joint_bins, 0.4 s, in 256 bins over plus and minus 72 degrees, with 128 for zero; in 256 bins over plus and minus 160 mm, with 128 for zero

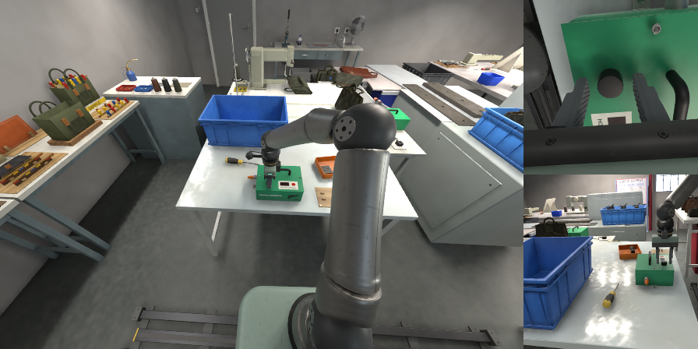R joints 10 37 33 100 -25 50 -54, 549 130 99, 0 0 -100, 100 -2 0, 45. Torso joints 451. Base. Camera 13 152 703, 69 2 -72, 2 -100 0

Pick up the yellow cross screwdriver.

130 126 130 119 132 139 123 127 128 128 128 128
